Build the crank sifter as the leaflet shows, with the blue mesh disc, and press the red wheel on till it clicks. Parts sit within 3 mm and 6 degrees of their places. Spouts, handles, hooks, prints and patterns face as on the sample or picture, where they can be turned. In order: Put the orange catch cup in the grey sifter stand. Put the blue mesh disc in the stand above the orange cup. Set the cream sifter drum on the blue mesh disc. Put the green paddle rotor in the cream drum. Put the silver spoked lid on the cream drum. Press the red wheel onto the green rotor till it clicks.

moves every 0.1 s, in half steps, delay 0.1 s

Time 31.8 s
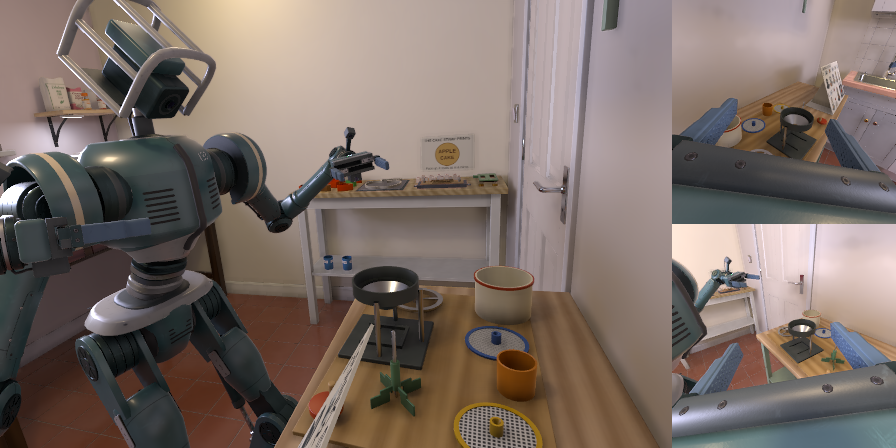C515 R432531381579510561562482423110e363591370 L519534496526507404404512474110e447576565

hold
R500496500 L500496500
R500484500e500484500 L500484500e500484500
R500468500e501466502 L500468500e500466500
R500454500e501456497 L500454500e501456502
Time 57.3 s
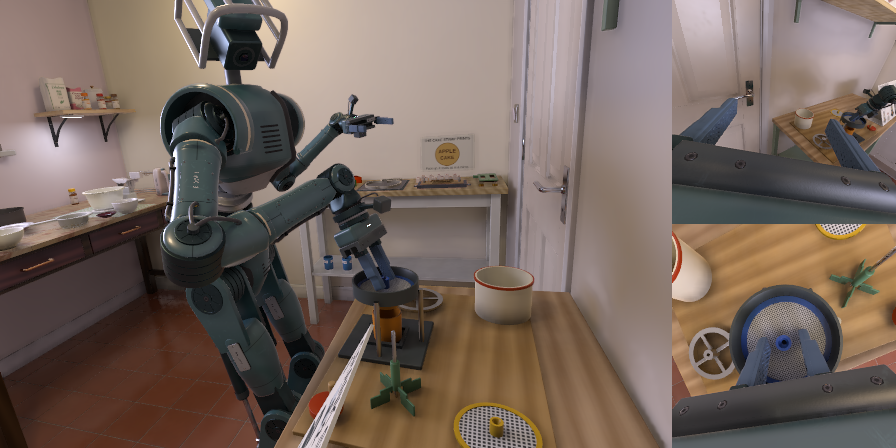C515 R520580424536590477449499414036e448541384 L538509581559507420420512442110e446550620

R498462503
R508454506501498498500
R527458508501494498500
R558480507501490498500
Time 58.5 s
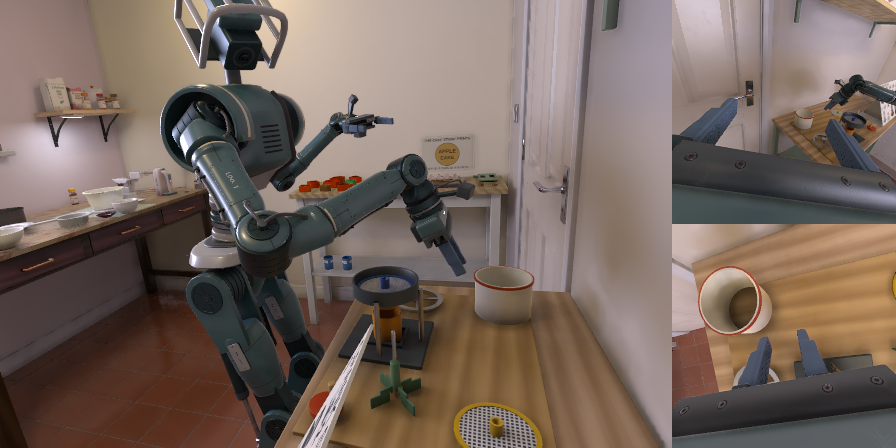C515 R561578429544590493471506404033e473544396 L538509581559507420420512442110e446550620

R596518507505482494500
R575514505504486495500
R550508501502490497500
R524504499
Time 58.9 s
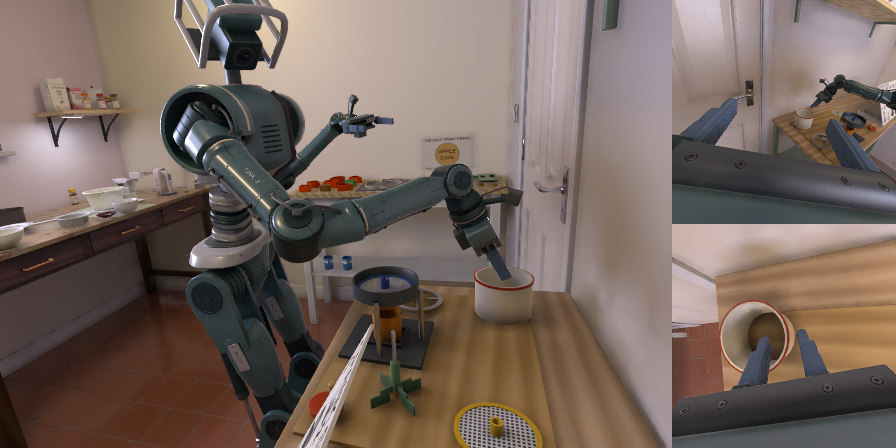C515 R581582430546589503484511402033e485542405 L538509581559507420420512442110e446550620

hold
hold
hold
hold
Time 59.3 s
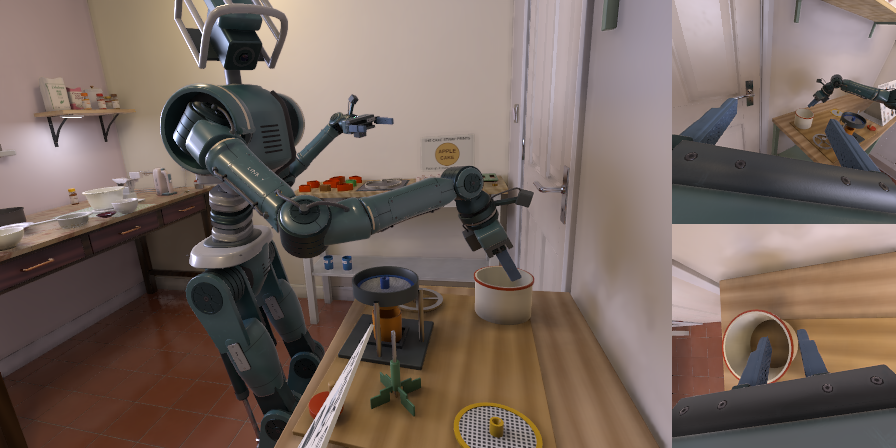C515 R584583430547588504486512402033e487542406 L538509581559507420419512442110e446550620

R503516500
R504532498
R503542500
R506542499
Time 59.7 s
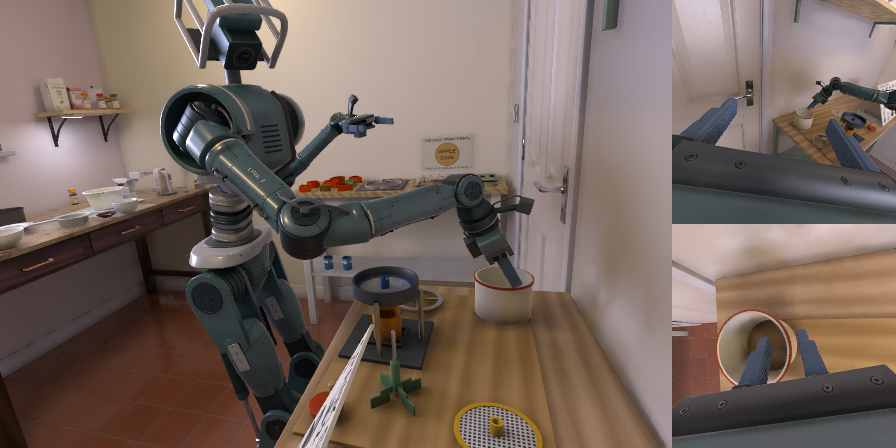C515 R584587430547588504486512402033e487543407 L538509581559507420420512442110e446550620

R504536501
R504530501
R503518500
hold
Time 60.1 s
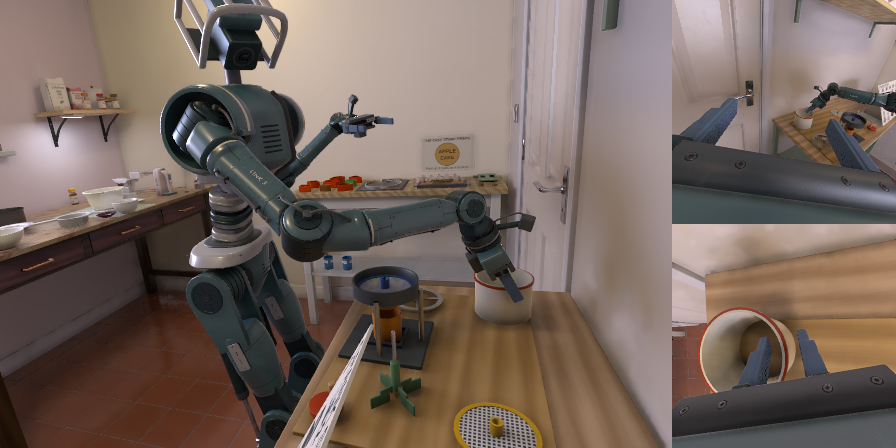C515 R585595430547588504486512402033e487545409 L538509581559507420420512442110e446550620

hold
R500498500500500500467
hold
hold
hold
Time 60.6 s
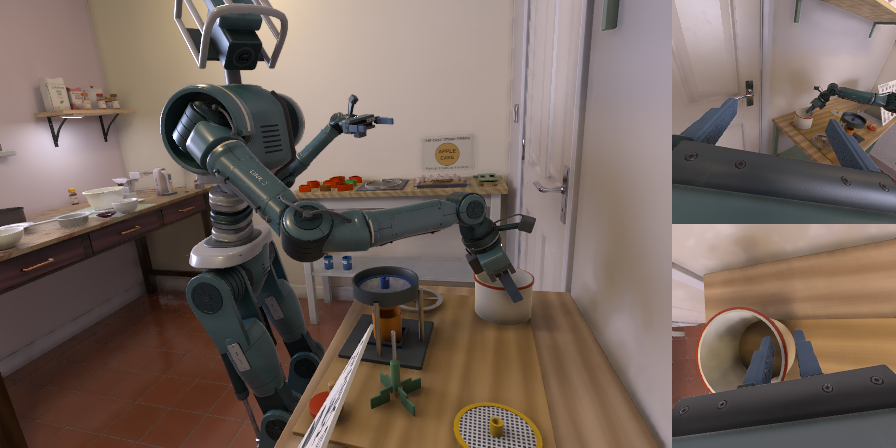C515 R585595430547588504486512402022e487545410 L538509581559507420420512442110e446550620

hold
hold
hold
hold
R498484499
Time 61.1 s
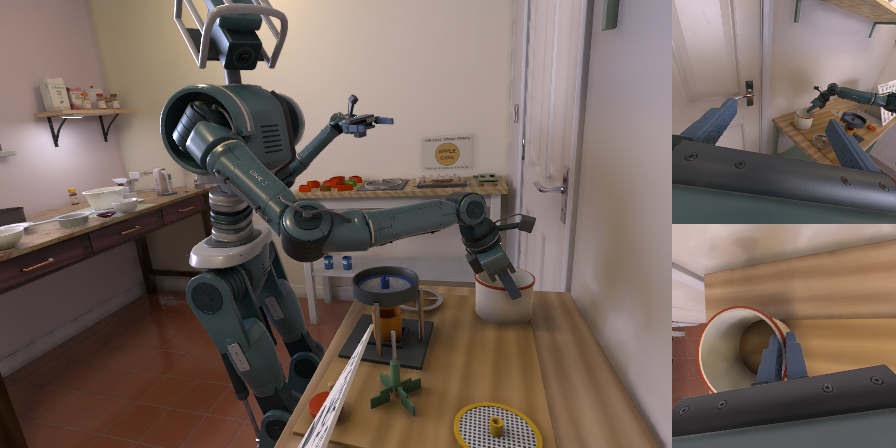C515 R585595430547588504487512402007e487545410 L538509581559507420420512442110e446550620

R496464499
R485444496500502500500
R469434491
R454426484503504500500
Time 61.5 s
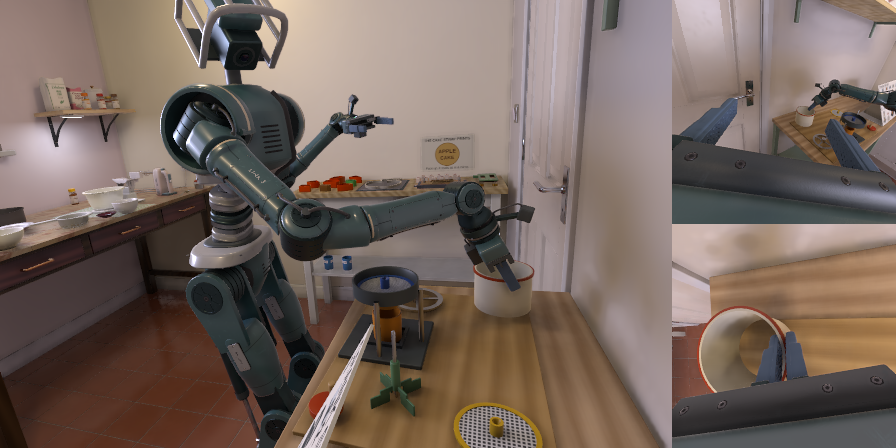C515 R584588430547588503486511402007e486543407 L538509581559507420419512442110e446550620

R441424482503506500500
R433428478500506500500
R427432476500504500500
R424434476502504501500
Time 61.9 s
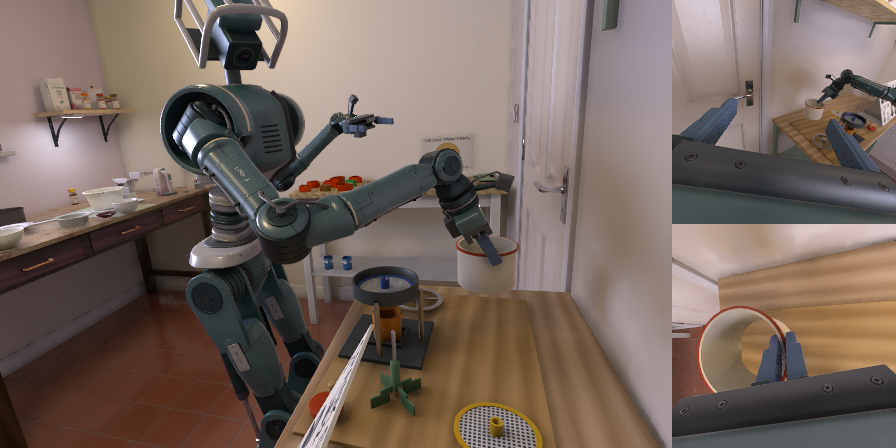C515 R572572426547588502482511402007e479540397 L538509581559507419419512442110e446550620

R421438474502506501500
R419446474502506501500
R417450473500506500500
R413458472500506500500e430476460
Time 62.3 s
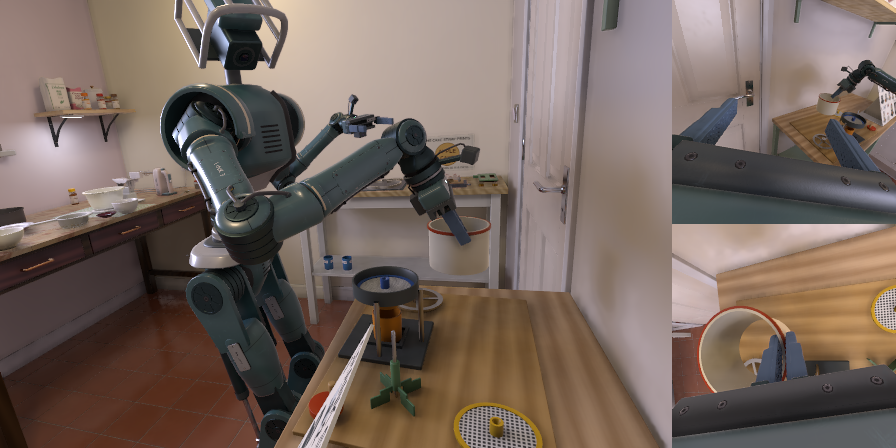C515 R555559420547588500479512403007e467535386 L538509581559507419419512442110e446551620

R407466473e418468459
R404480473502506501500e405452456
R403492475502506501500
R410504478502506501500
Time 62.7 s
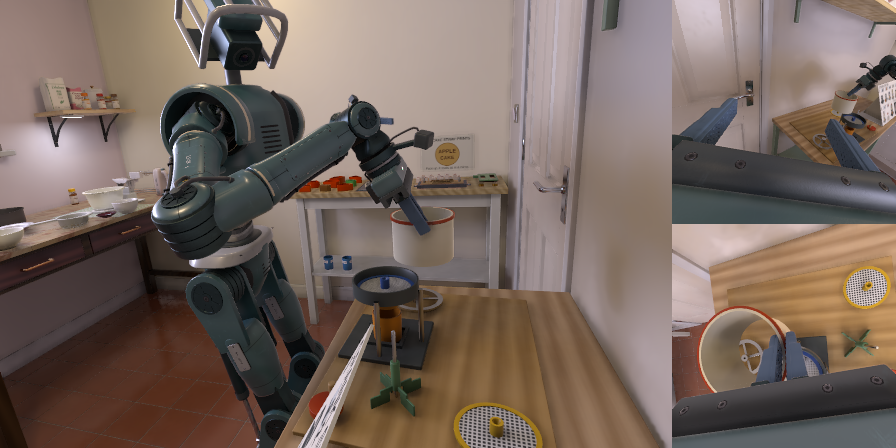C515 R536551414548588498475511404007e450527377 L538509581559507419419512442110e446551620

R422512482
R449520491502502501500
R474522497
R490516500
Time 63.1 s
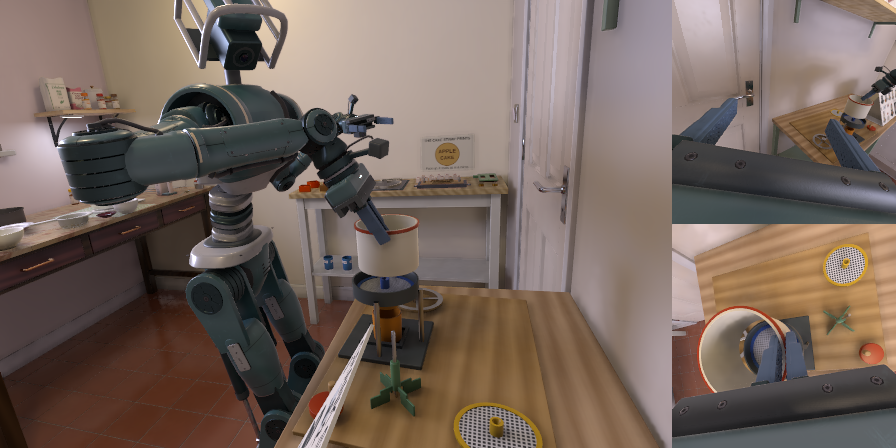C515 R520553410548588496472511405007e430505372 L538509581559506420419512442110e446551620

R497506500500502500500
R500498500
hold
R500500500
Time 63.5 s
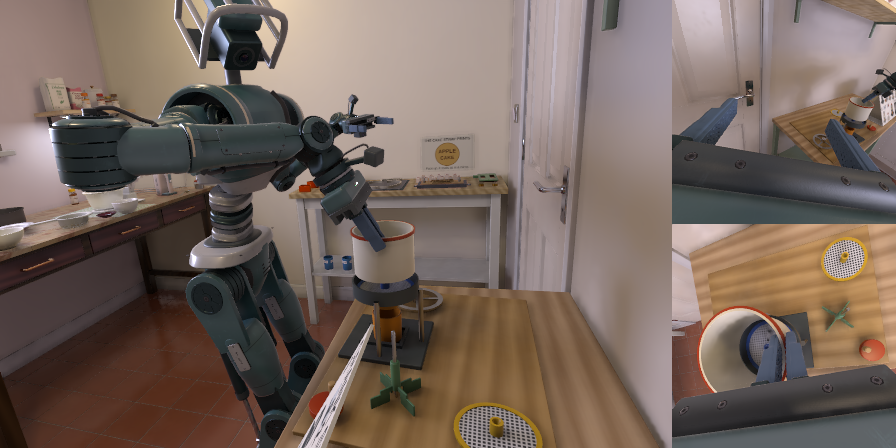C515 R518555410547588496471511405007e429503372 L538509581559507420420512442110e446551620

R499508502501500498500
R499516504
R500518503
R500520500
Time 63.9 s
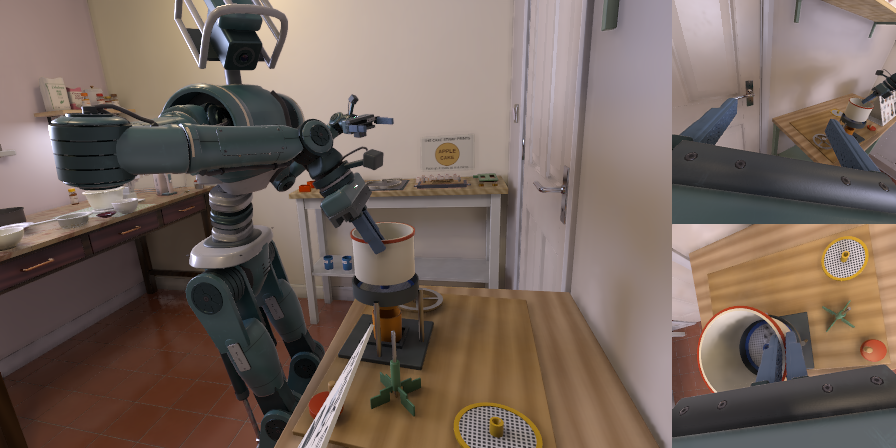C515 R518557410548588496471512405007e429503372 L538509581559507420420512442110e446551620

R500520500
R500520503
R502518501
R500516500
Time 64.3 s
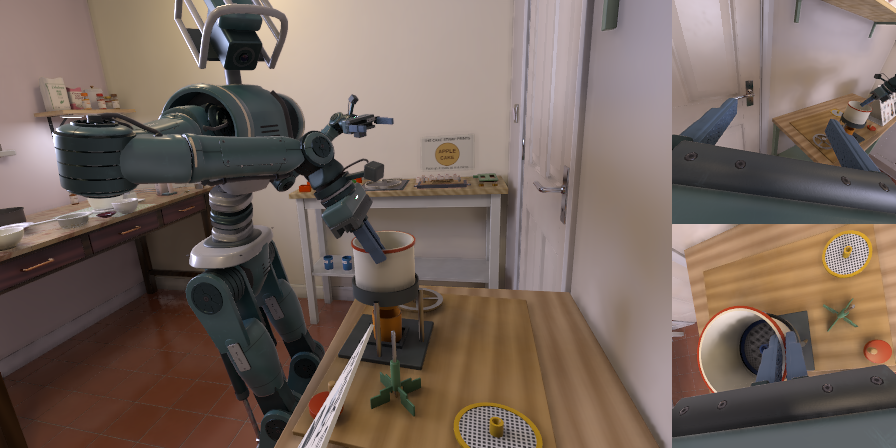C515 R518562411548588496471511405007e430505372 L538509581559507420420512442110e446551620

hold
hold
R499504502
R499506502
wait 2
R499508502500500500519
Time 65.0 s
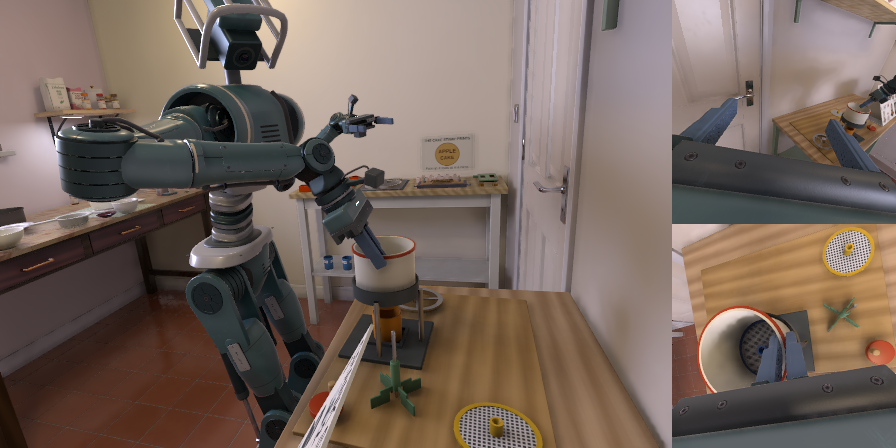C515 R518564410548588496471512405007e430506372 L538509581559507420420512442110e446551620

hold
hold
hold
hold
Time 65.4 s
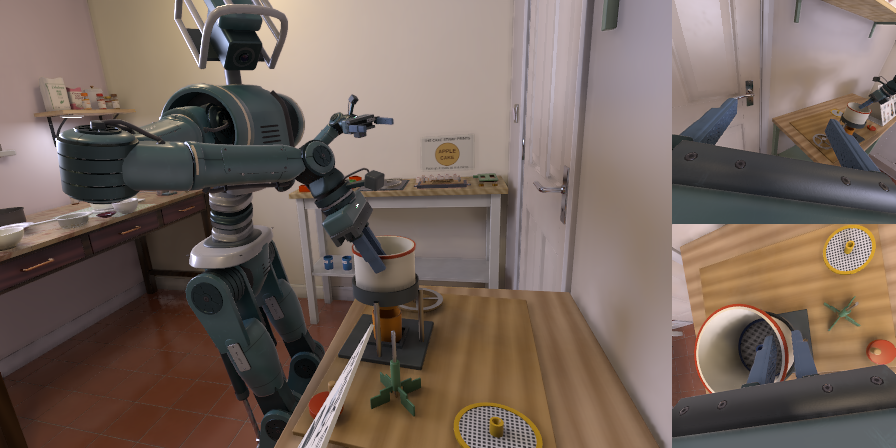C515 R518565411548588496471512405025e430507372 L538509581559507420420512442110e446551620

hold
hold
hold
R497480500
R496460499500500500514
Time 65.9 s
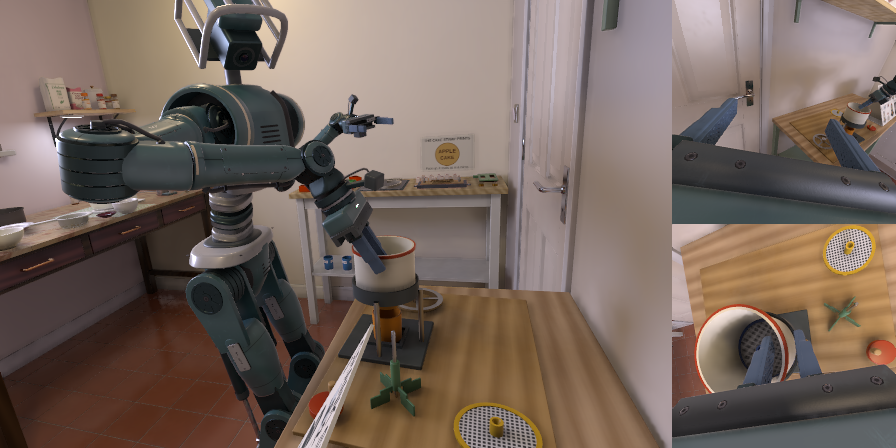C515 R518565411548588496471512405026e430507372 L538509581559507420420512442110e446551620

R495444493
R492442484499504502500
R491466460496510505500
R493500438495514506500
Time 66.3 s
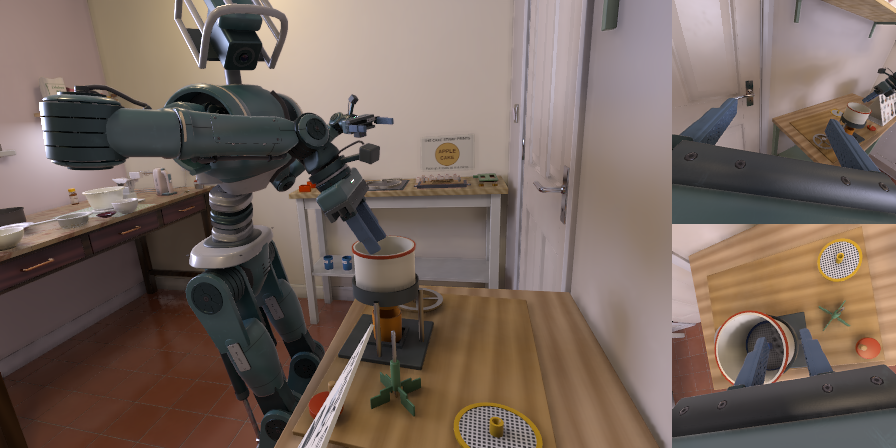C515 R517553408547588494469511406040e428497372 L538509581559507420420512442110e446551620

R494536424495518509500
R495564419494520511500
R496584431495520509500
R499594446497518508500
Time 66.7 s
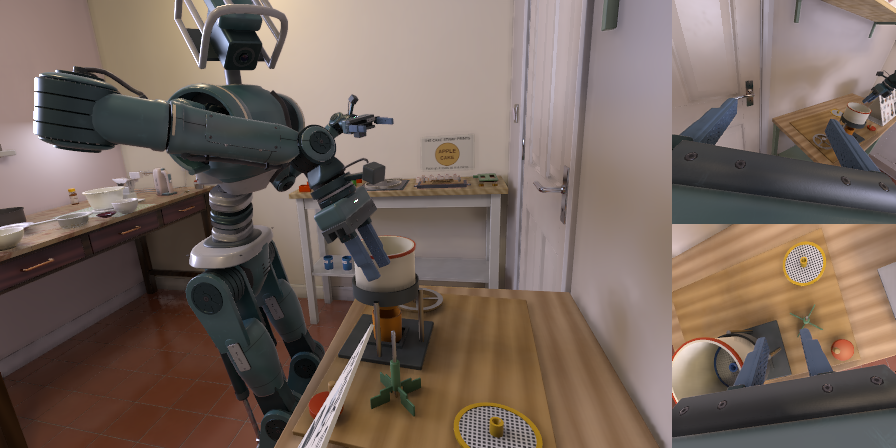C515 R515562392540591485456504410040e426491373 L538509581559507420420512442110e446551620

R502596461495514506500
R507592472495512506500
R506572482496510505500
R505548491498506503500
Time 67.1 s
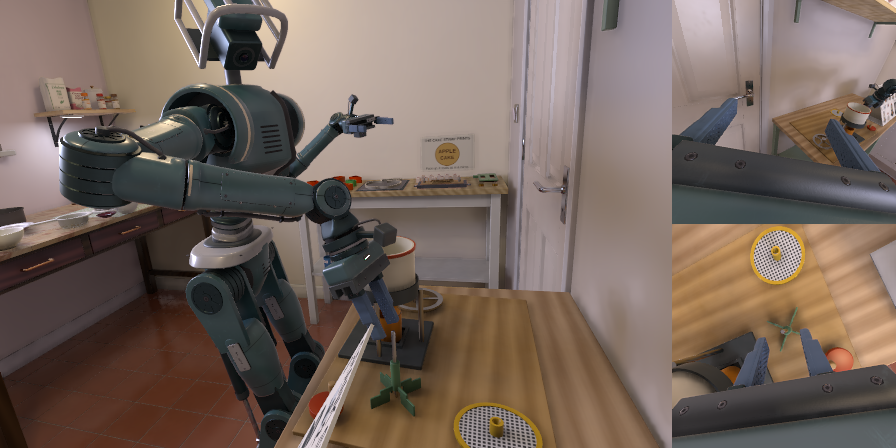C515 R516583384533592479446500416040e429508372 L538509581559507420419512442110e446551620

R502522497
hold
hold
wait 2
R504514498
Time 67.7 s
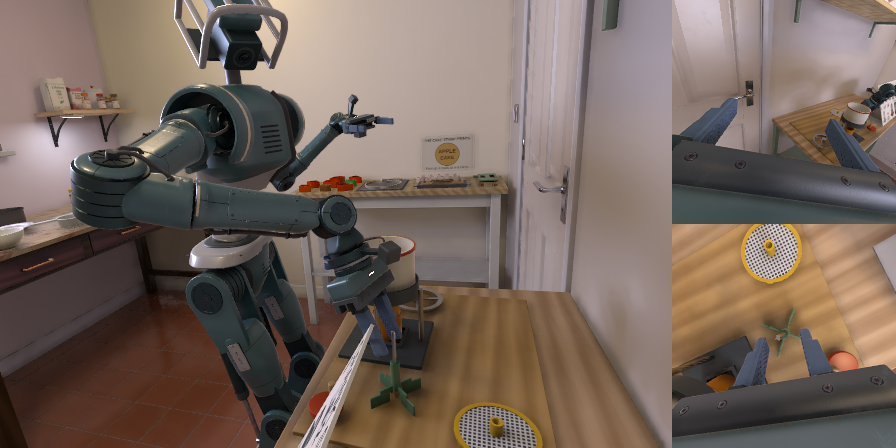C515 R516587383532592477445498416040e430515373 L538509581559507420419512442110e446551620

R507528498500502500500
R507536498
R507538495
R505534497
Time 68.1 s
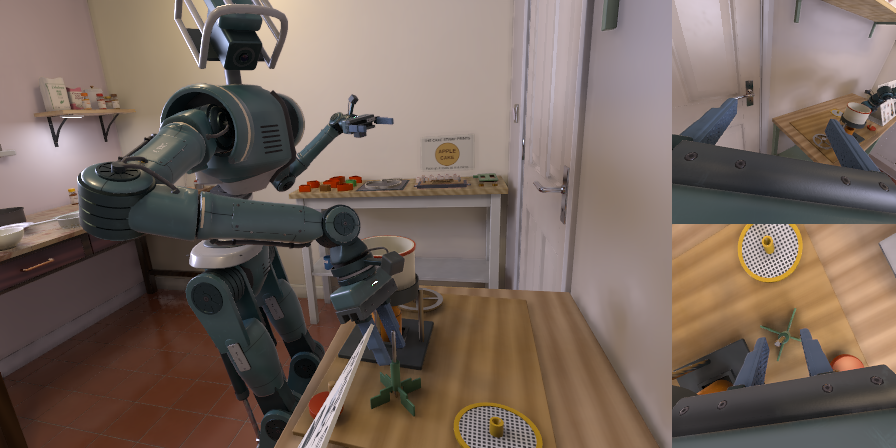C515 R517592383531592477444498417040e431520374 L538509581559507420419512442110e446551620

R505528497
R503516500
hold
hold
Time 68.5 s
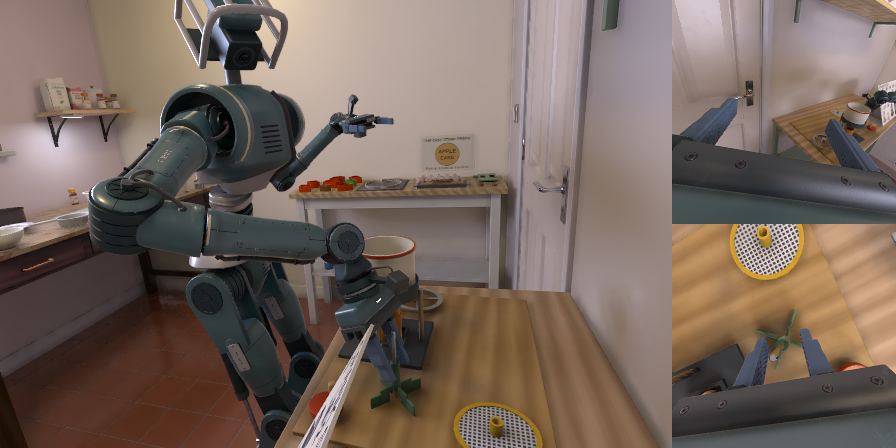C515 R518598382531592477444498417040e432524375 L538509581559507420420512442110e446551620

R498500499500500500460
hold
hold
hold
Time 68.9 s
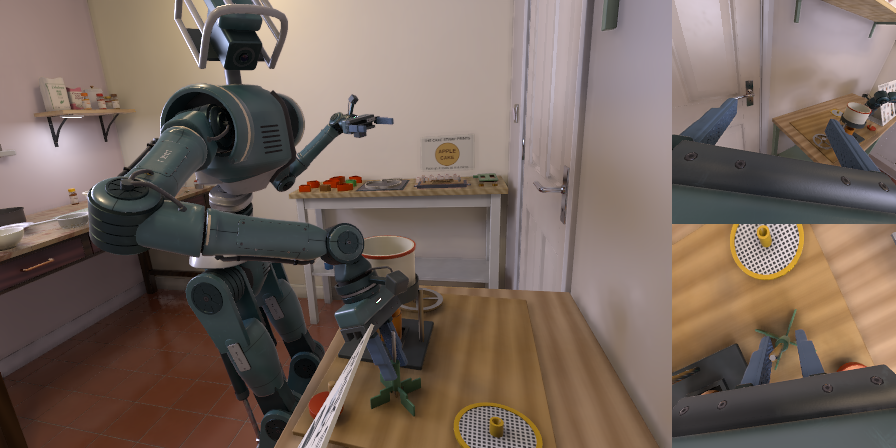C515 R518598382532592477444498417025e432524375 L538509581559507420420512442110e446551620

hold
hold
hold
hold
R502480501
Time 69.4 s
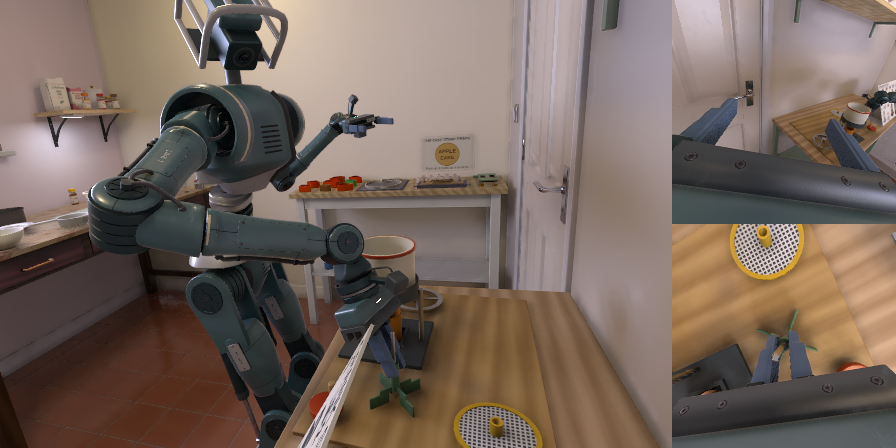C515 R518598382532592477444499417013e432524375 L538509581559507420420512442110e446551620

R503456500500498500500
R510428503500488500500
R517406508500480500500
R520396510500476500500
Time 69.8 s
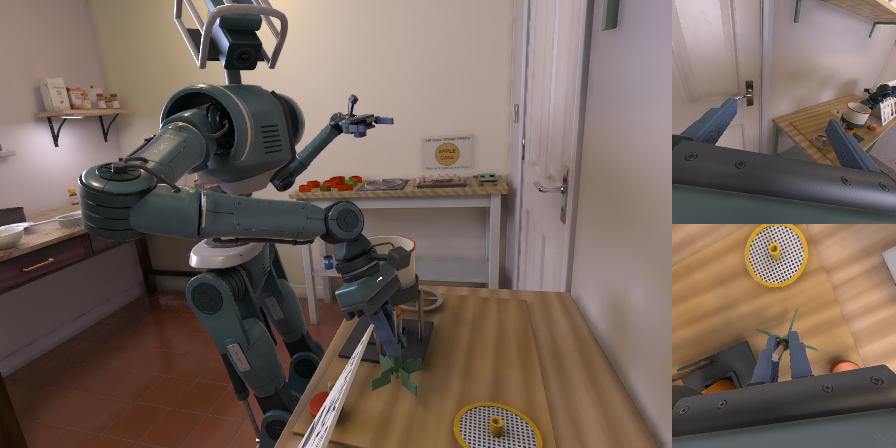C515 R520586382533592479449498414013e432519374 L538509581559507420420512442110e446551620

R523394513500474500500
R521394519500472500500
R515394527500472500500
R509398537500472500500
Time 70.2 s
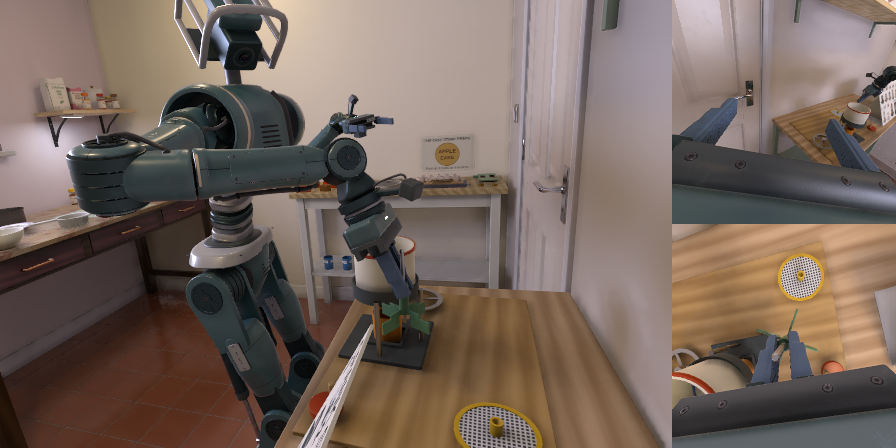C515 R524563386536592486468499405013e432511372 L538509581559507420420512442110e446551620

R505404549500472500500
R495416565500472500500
R488428580500472500500
R483448593502470501500
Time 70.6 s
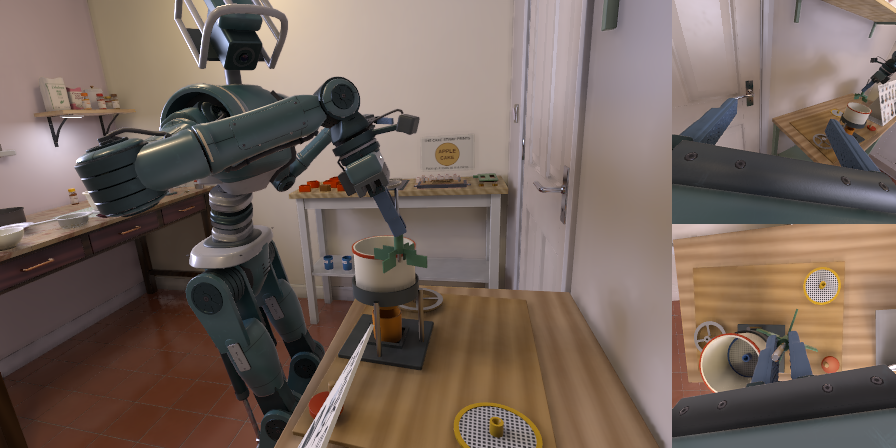C515 R524543398538592494488499401013e436511372 L538509581559507420420512442110e446551620

R482470600502470501500
R487496594500474500500
R494516579500478500500
R498528552502484501500
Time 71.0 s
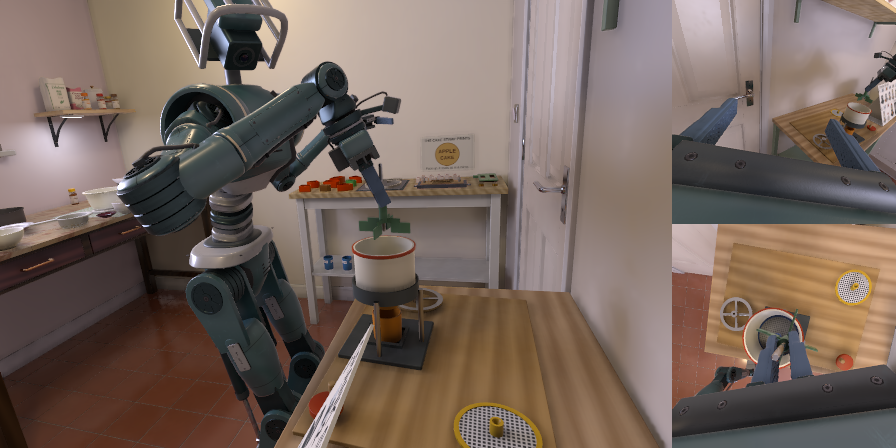C515 R521538419538592502509499400013e446518374 L538509581559507420420512442110e446551620

R499528524502488501500
R499518507
hold
R500502500
